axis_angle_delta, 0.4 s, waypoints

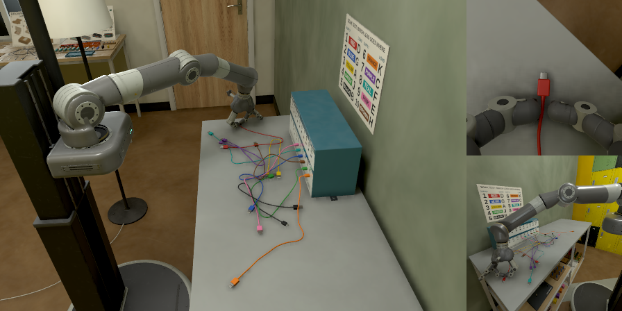R 551 584 7, -15 21 -97, 78 63 2, 7, tips 0 -16 158, 30 121 160, 0 14 160, -30 122 160. Base. Camera 510 -1015 893, 0 83 -55, 100 -4 -5

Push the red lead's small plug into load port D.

position: 0.0 0.0 -0.4; rotation: -0.03 0.52 -0.86 0.2; gripper: 0.7; thumb: 0.0 0.0 0.0; index: 0.0 0.4 -0.4; middle: 0.0 0.0 0.0; ring: 0.0 0.4 -0.4
base: 0.0 0.0 0.0
